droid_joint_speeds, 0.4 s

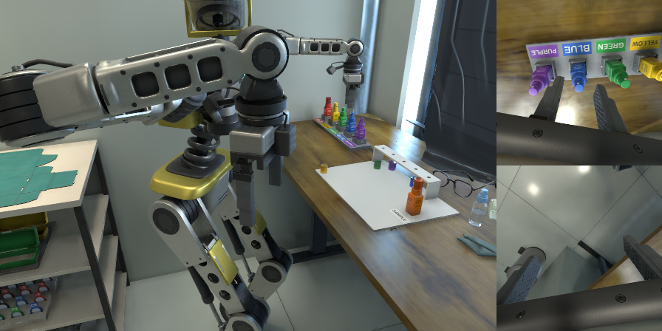R joints 33 101 -15 128 -71 99 -146, 282 -370 287, 0 0 -100, 0 100 0, 110. L joints 101 104 -103 90 87 -88 5, 274 603 155, 0 1 -100, -32 95 1, 40. Torso joints 387. Base. Camera 451 -810 569, -36 82 -44, 92 38 -3

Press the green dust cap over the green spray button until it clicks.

[0.00, 0.00, 0.00, 0.00, 0.00, 0.00, 0.00, 0.00, -0.17, -0.38, -0.05, 0.50, 0.01, 0.21, 1.09, 0.64, 0.000, 0.000, 0.000, 0.000]
